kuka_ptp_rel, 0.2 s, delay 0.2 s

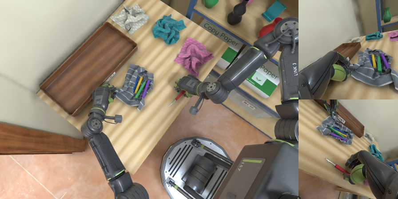R joints 101 58 -125 135 -145 69 -81, 405 -216 33, 1 0 -100, 100 -10 1, 23, tips 15 28 124, 21 66 125, 4 66 125, -12 67 122, -27 69 109. L joints 59 9 -45 47 88 -49 -34, 652 -25 47, 0 -49 -87, -67 65 -37, 0, tips 16 -44 122, 21 -57 125, 4 -54 124, -12 -52 122, -27 -54 109. Torso joints 381. Base. Camera 375 97 933, 14 -21 -97, -81 -59 1

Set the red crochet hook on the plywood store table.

R: PTP_REL {A1 1.76, A2 -2.41, A3 1.73, A4 -4.55, A5 4.90, A6 -3.78, A7 -5.98}
R: GRIP(23.4)
L: PTP_REL {A1 0.02, A2 -0.04, A3 0.02, A4 -0.11, A5 0.03, A6 -0.02, A7 -0.08}
